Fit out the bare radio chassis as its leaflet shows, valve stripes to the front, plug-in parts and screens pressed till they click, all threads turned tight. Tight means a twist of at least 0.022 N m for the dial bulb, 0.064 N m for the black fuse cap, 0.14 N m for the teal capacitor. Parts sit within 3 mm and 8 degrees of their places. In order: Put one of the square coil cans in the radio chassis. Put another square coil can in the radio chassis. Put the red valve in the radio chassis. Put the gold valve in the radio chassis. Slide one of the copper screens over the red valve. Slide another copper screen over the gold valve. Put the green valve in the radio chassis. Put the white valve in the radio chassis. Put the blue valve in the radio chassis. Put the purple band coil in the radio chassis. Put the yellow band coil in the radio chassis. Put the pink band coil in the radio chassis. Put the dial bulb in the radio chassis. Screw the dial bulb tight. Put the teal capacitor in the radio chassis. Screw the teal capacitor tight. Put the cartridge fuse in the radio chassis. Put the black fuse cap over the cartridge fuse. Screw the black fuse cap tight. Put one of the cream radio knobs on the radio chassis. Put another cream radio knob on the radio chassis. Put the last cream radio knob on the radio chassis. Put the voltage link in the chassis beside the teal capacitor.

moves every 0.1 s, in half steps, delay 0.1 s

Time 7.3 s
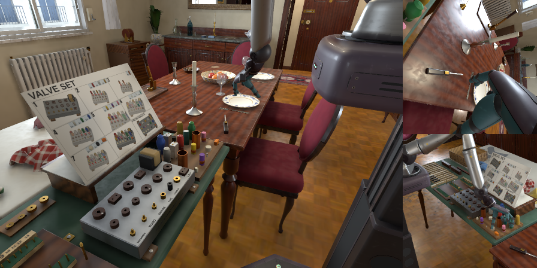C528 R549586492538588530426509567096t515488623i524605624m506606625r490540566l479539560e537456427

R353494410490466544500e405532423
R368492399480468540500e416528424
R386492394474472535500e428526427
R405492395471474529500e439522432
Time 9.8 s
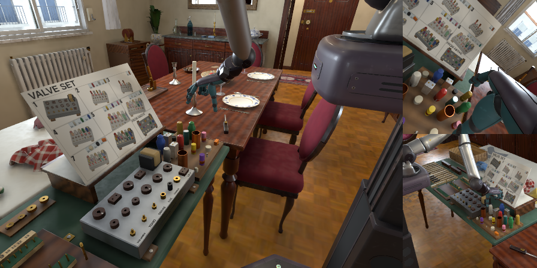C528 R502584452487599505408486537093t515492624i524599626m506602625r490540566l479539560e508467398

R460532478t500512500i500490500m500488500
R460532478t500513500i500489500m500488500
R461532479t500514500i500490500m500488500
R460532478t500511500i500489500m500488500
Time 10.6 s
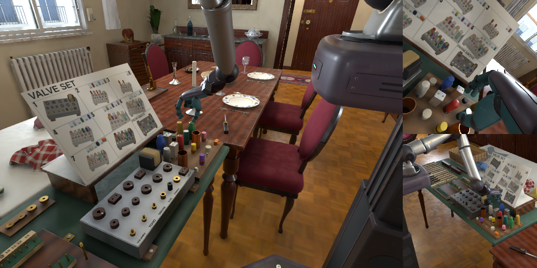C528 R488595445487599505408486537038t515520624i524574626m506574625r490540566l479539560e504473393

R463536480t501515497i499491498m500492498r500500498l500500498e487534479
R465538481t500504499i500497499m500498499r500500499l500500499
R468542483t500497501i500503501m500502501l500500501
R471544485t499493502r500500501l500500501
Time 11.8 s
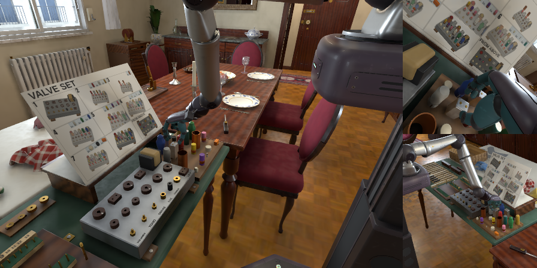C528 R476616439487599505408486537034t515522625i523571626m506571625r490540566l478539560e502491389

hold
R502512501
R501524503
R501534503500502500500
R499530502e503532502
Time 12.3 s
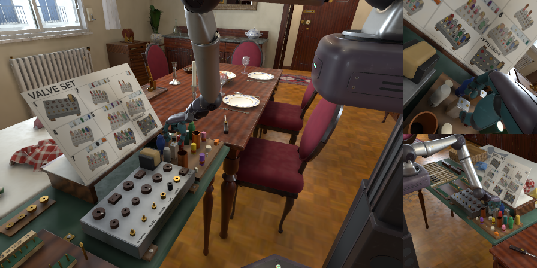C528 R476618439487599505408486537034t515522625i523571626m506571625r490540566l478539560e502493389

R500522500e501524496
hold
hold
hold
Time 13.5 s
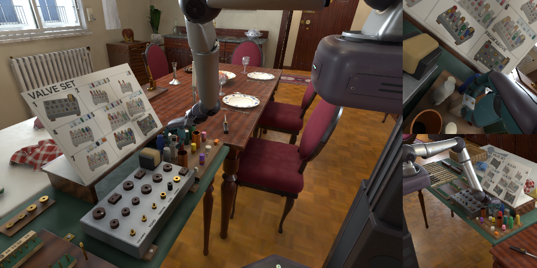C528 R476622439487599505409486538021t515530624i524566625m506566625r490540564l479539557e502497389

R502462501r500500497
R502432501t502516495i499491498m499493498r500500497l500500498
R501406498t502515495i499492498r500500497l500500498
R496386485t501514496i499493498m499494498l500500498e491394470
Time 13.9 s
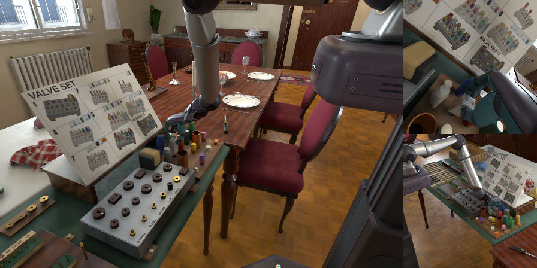C528 R476615439487599506409486538021t515529624i524565625m506566625r490540560l479540554e502492389

R486378467t501512497m500495498r500501497l500501498
R472388438i499494498l500501498
R461410411t501512497
R450438389i499494499r500501499l500501499e494432402
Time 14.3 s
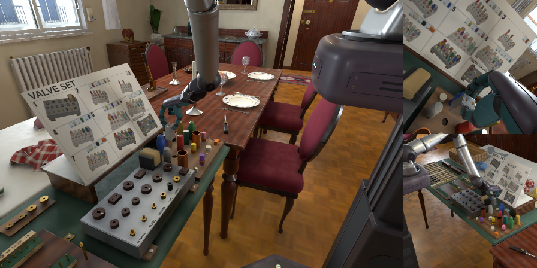C528 R473596433487599506409486538022t515529624i524565625m506566625r490541557l478541552e500474383

R444462375t501513496e494454392
R440478370r499502499e496470388
R442486369e500480389
R442488369t501512497e505486390
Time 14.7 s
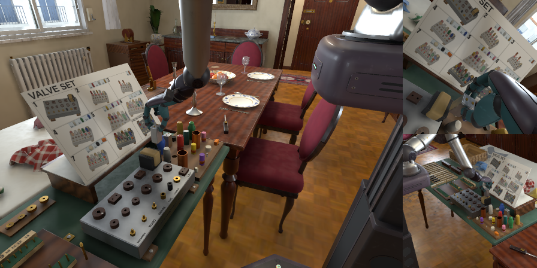C528 R463590413487599506409486538022t515529624i523566626m506566625r490542556l478542551e500465366

R442490369t501511497e510490386
R440490368e515492385
R439492369e520500385
R440502370e522514389
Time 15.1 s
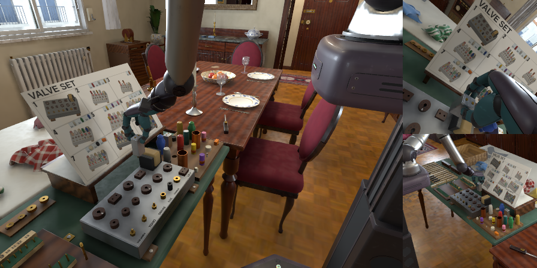C528 R453588391487599505409486538022t515529624i523566626m506566625r490543556l478542551e501462347

R444518375e521534394
R453546391e517564403
R462570414
R477576445
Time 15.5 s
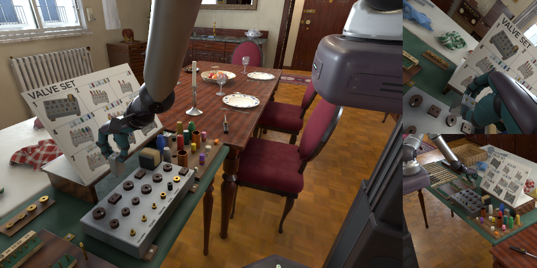C528 R444593371487599505409486538022t515529624i523566626m506566625r490543556l478542551e505467330

R489566473
R498542492
hold
hold
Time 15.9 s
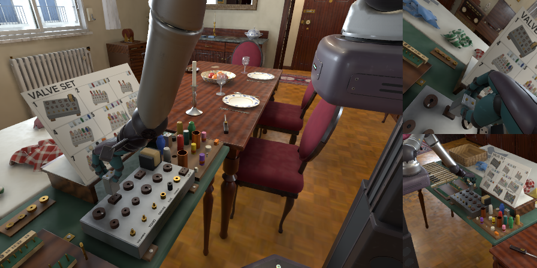C528 R442603366487599505409486538022t515529624i523566626m506566625r490543556l478542551e505479323

hold
hold
R502504501497500501500
R503508502496500499500
R502512504
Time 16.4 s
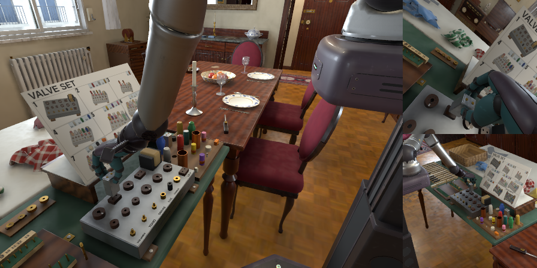C528 R442604366487599505409486538022t515529624i523566626m506566625r490543556l478542551e505480323

R502512501
R502514501
R503514499
hold
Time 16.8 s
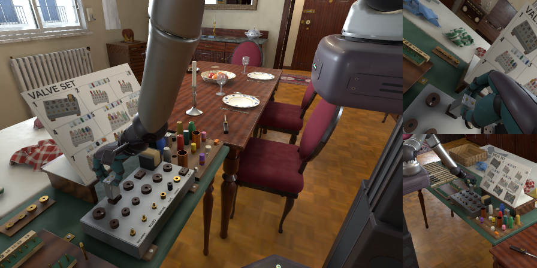C528 R442606366488599504409487538022t515529624i523566626m506566625r490543556l478542551e504481325

hold
hold
hold
R503500502t502521493i499489496m500491496r500500501l501500501
R503502502t504534485i498482493m499484493
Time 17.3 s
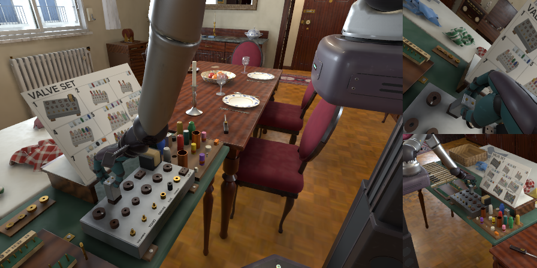C528 R442607366488599504409487538022t515529624i523565626m506566625r490543556l478542551e504483325

R503506502t505539481i497479492m499482492
R502510501m499482492r500500499l500500499
R502512501
R504516501r500501499
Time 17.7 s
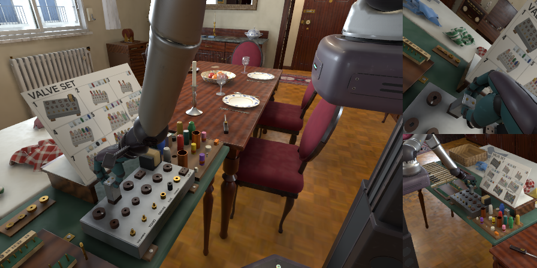C528 R442608366487599504409487538020t515531624i523565625m506565624r490542556l478542551e504484325

R504522501
R506524502
R506524502
R504522501
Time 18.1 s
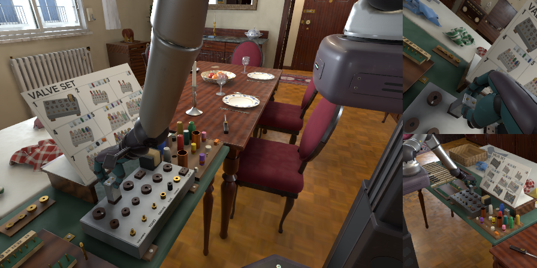C528 R442609366487599504409486538019t514531623i523565625m506565624r490543556l478542551e504485325

R503512502
R503504502
R503498502
R503494502
R503492502
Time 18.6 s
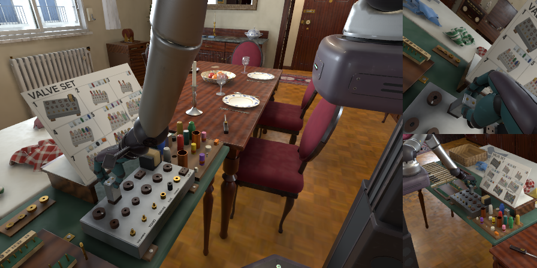C528 R442608366487599504409487538020t514531623i523565625m506565624r490543556l478542551e504484325

hold
hold
R502494501
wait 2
Rt502521493i499489497m500490496
Rt500501500i500500501m500499500
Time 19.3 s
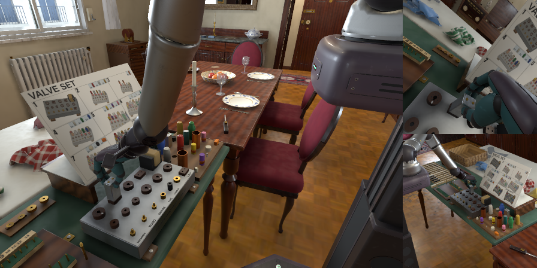C528 R442608366488599504408487538020t515530624i523565625m506566625r490543556l478542551e504483325

Rt500498500i500502500m500502500
Rt500497500i500504500m500504500
Rt500491499i500509499m500509499r500499502l500499501
Rt501490500i500507500m500508500r500500504l501497503
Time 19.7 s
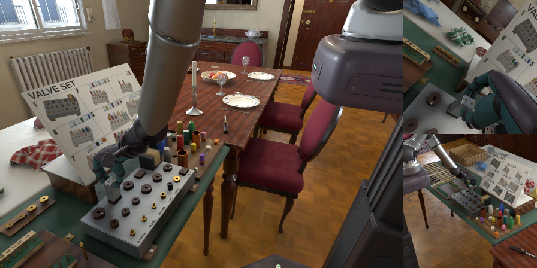C528 R442607366487599504409487538028t514526624i523569626m506569625r490543556l478542551e504483325

Rt501494500m500503500r500499504l500499504
Ri501500500m500500501r500497504l500499503
R504488505r500497504l500501504
R507466512t500501501r500499505
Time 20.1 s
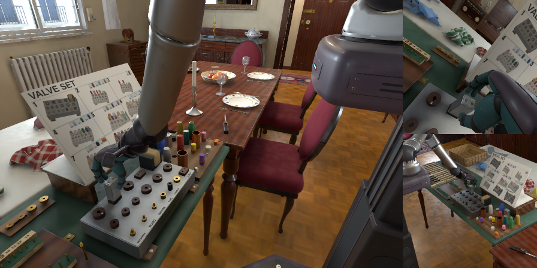C528 R442607366488599504409487538041t515519624i524574625m506574625r490540561l478540555e504483325

R513452535498510499500
R522450571496528499500t500501500r500500502l500500501
R532466606494548498500r500500501
R538484630493562500500
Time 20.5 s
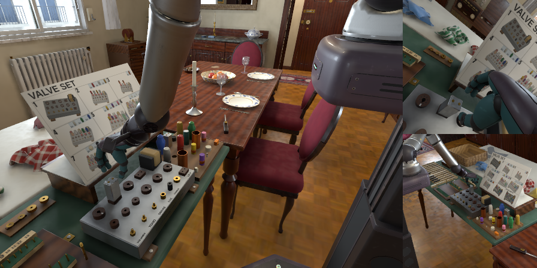C528 R443601373488599503412488546039t515520624i524574625m506574625r490540566l478540558e503477328

R541496639490570500500l501499501
R542504642490572500500
R542504642492574502500
R542506642492574502500l500500501
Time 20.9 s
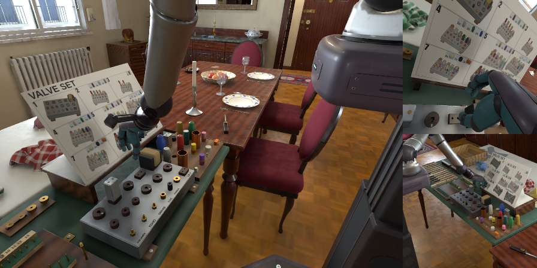C528 R449600395489599502436492577039t515520624i524574625m506574625r490540566l479539559e501477334

R543506640492574504500
R543506640492574504500
R545506641493572507500
R543506640494572508500e495580540
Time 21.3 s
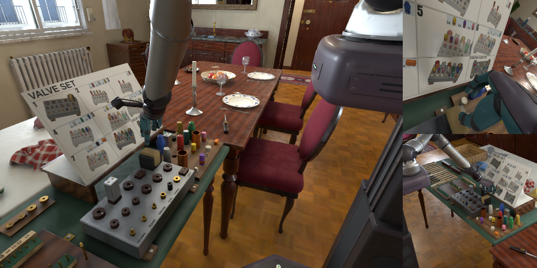C528 R456602419488599502474495596039t515520624i524574625m506574625r490540566l478539560e499486338

R542506642494572508500
R542508642496574507500
R542520635496568507500
R540542623498560506500
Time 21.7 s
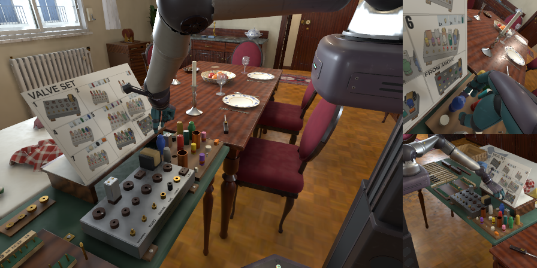C528 R462603442485599504515498599039t515520624i524574625m506574625r490540566l478540560e498498346

R532560596499542504500
R522570561501524503500
R511560529
hold
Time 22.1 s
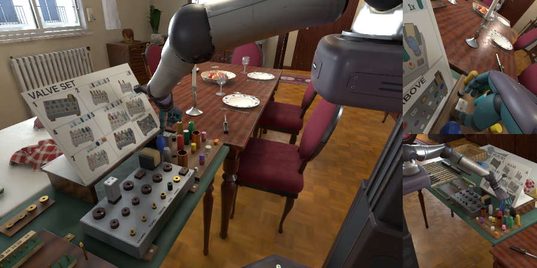C528 R466612457484599507538500593039t515520624i524574625m506574625r490540566l478540560e500512360

R503514502
hold
hold
R502512501
R502526501
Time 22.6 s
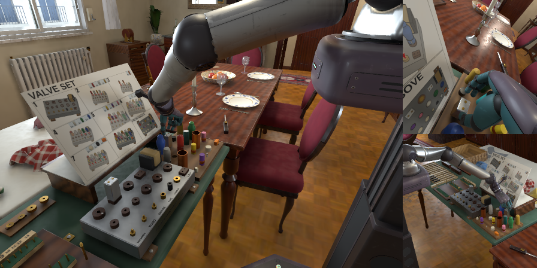C528 R467616458484598507538500592039t515520624i524574625m506574625r490540566l478540560e502516362

R503534499
R503534499
R501522498
hold
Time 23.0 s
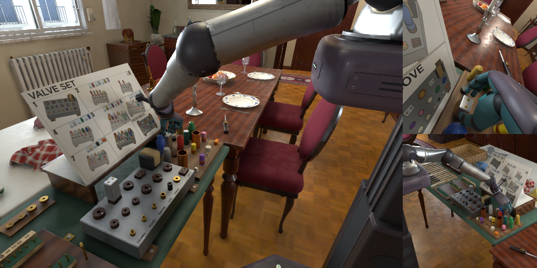C528 R467620458484598507538500592039t515520624i524574625m506574625r490540566l478540560e503520364

hold
hold
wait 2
Rt500504500i500495500m500495500
hold
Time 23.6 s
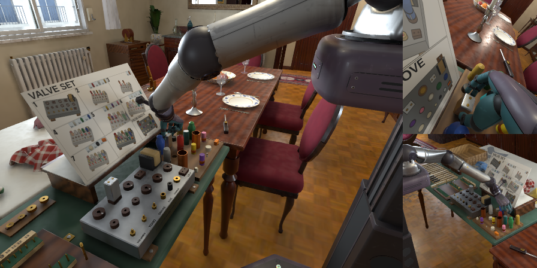C528 R467622458484598507538500592039t515520624i524574625m506574625r490540566l478540560e504522364

Rt500504500i500495500m500495500
Rt500501500i500499500m500499500
Rt500505499i499497499m500497499r500500499l501500499
Rt501513497i499494498m500494497r500500497l500500498
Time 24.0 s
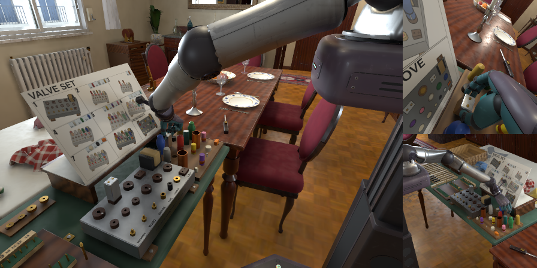C528 R467622458484598507538500592031t515523624i524569625m506569626r490540566l478540560e504521364

Rt502520494i499490497m500490496l501500497
Rr500500497
R503490502t501519495i499490498r500500497l501501498
R503474502r500500497l500500498
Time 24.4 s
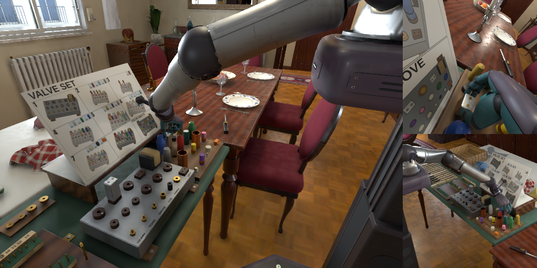C528 R466622458484598507538500592027t516526624i524568625m507568624r490540563l479540557e504522364

R502448501m499491497r500500497l500500498
R503422499r500500497l500500498e477442477
R501398491e473424465
R499380480t502519495r500501498l500501498e474410453
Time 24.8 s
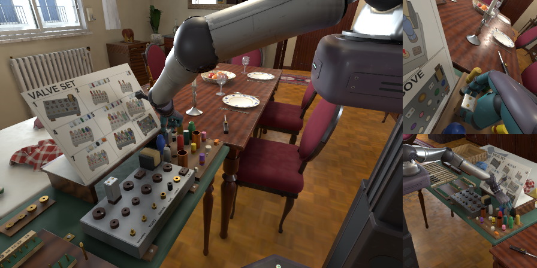C528 R466617458484598507538500592027t515526624i524567625m506568625r490540560l479540555e502516362

R493380454
R487394423
R480420397t502518495r500501499l500501498
R476444378
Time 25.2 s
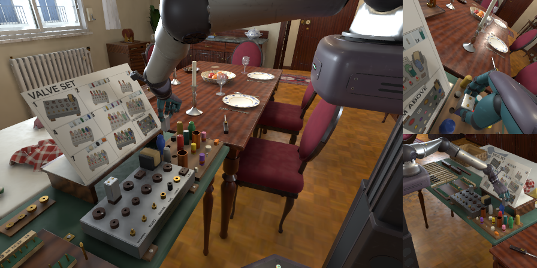C528 R465597452484598507538500592027t515526624i524567625m506568625r490541558l478541552e498501352

R473464368
R472476363t502517496i499491498m500492498r499501499
R472484363e535500395
R472486363r500501499e538504400
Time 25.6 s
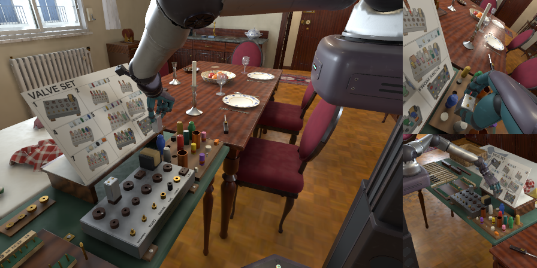C528 R461589431484598507538499592027t515526624i524567625m506568625r490542557l478542551e501495334

R472496363t501515496i499492498e542510410
R473510366t501513497i499493498m499493498r500501500e540514423
R476536378t501511497i499494498m499494498e538532441
R481566400m500495498e529552464
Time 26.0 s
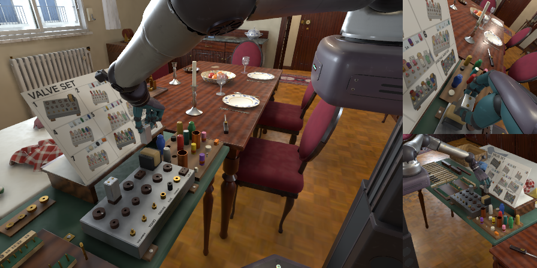C528 R456588408484598507538499592027t515526624i524568625m506568625r490543556l478542550e508496318

R488580432t501510498i499495499e518562488
R494576462t501514497i499493499m500494498e511556502
R500556486t502518495i499491498m499492497e507542507
R502530497
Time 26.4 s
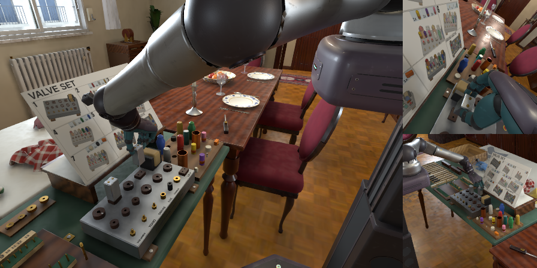C528 R453598395484598508538499592028t515525624i524568625m506568625r490543556l478542551e512505314

Ri499490497m500491497
Rt501516496m500492498
Ri499491498
Rt501515496
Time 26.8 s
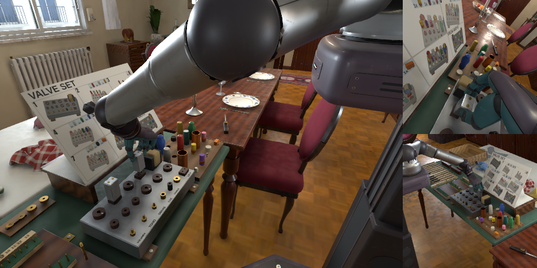C528 R453604393484598507538499592027t515526624i524567625m506568625r490543556l478542551e512508315

Rt501514497i499493498m500493498
R503502502499500502500t501512497m500494498
R502508504498500503500t501511498i499494499
R502512504t501510498m500495499
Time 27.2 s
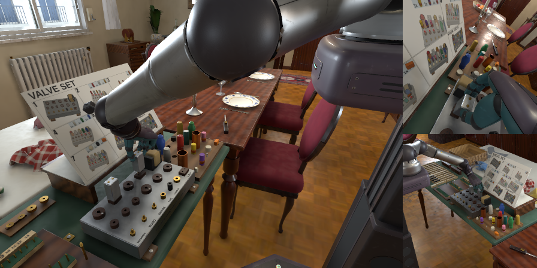C528 R453604393484598507538500592027t515525624i524567625m506568625r490543556l478542551e512508315

R501512503
R502512501t501510498i500495499m500496499
R503514499t500508499i500496499
Rt500506499i500497499m500497499r500500501l501500501
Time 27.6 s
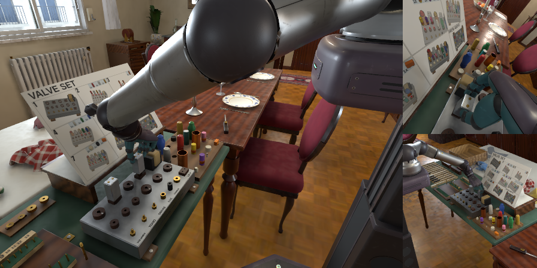C528 R453606394483598506538501592028t515525624i524567626m507568626r490543556l478542551e512509316

Rt500505499i500498499m500498499r500499502l501499502
Rt500504499r500499503l501499503
Rt501503499m499499499r500499503l500499503
Rt501507498i499497499m499497499
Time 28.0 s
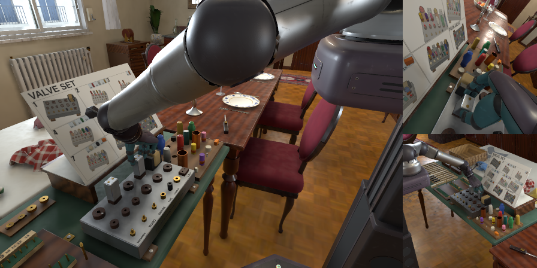C528 R453607394483598506538501592029t515524624i524567625m507568626r490542558l479541553e512510316

Rt501512498i499495499m500495499r499500500
Rt502523494i499489498m500490497r500500499
R502500501t504535487i498482495m499483494l500500499
R502504501t505540482i497478492m499480491r500501498l500501498
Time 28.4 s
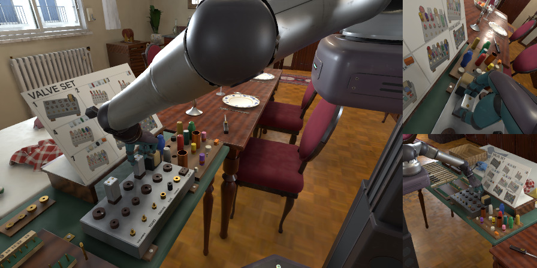C528 R453607394483598506538501592027t515526624i524567625m506568626r490542560l478540554e512510316

R502508501t505541482i497478492m499479491r500501498
R503512499r500501498l500501498e494500508
R503516499r500501498e493498510
R503520499e491500513
